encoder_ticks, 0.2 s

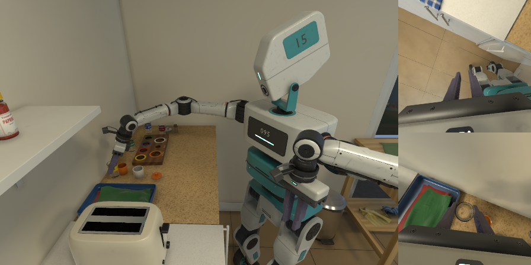R joints 94 46 -98 57 80 -63 33, 691 -454 94, 44 -15 -88, -32 -95 0, 49. L joints 145 68 -118 134 -60 95 -119, 289 269 197, 0 0 -100, -1 -100 0, 24. Torso joints 396. Base. Camera 741 542 729, -43 -78 -45, -87 49 -3
3121,2577,932,2702,2962,1328,2422,49,3696,2827,705,3570,1362,3126,697,24,396,0,0,2048

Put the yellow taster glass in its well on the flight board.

3159,2613,926,2744,2965,1296,2432,45,3696,2826,704,3571,1361,3125,698,24,397,0,0,2048
